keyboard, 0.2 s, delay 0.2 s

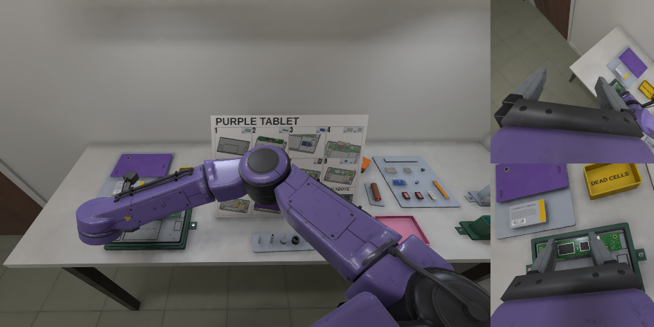R -284 554 361, -1 77 64, 100 0 1, 61. L -548 247 111, -41 77 49, 77 0 64, 94. Base. Head -26 46. Camera 600, 0 72 70, 100 0 0

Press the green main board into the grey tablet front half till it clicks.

R> x8
